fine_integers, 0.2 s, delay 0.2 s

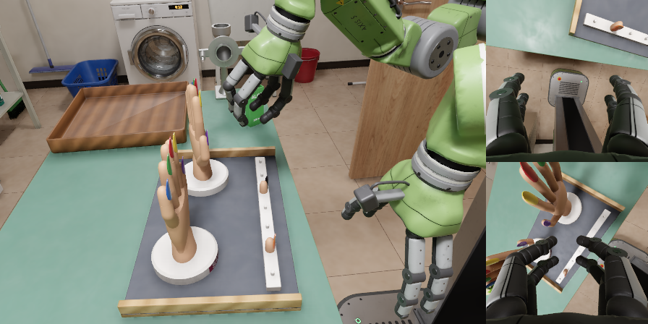R 495 -85 1081, 34 -14 -93, -84 -49 -23, 29, tips 19 -22 146, 18 23 147, -18 22 146, -18 -22 146. L 338 167 987, 14 -10 -99, 14 -98 12, 126, tips 18 74 147, 18 -74 147, -18 -74 147, -18 74 147. Base. Camera 543 454 1366, -5 -81 -59, -100 8 -3
49504,-8467,108112,-26066,15559,-5775,2891,1893,-2216,14623,1842,2275,14666,-1842,2227,14624,-1842,-2228,14648,33843,16735,98658,30155,2247,1953,12610,1842,7400,14657,1842,-7409,14653,-1842,-7409,14653,-1842,7408,14653,0,0,0

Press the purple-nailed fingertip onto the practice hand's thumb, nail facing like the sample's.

44436,-9483,108075,-24920,15049,-7697,2881,1892,-2259,14643,1842,2272,14674,-1842,2154,14623,-1842,-2173,14657,33872,16743,98699,30161,2250,1957,12610,1842,7402,14656,1842,-7409,14652,-1842,-7409,14652,-1842,7410,14652,-6,-10,-1
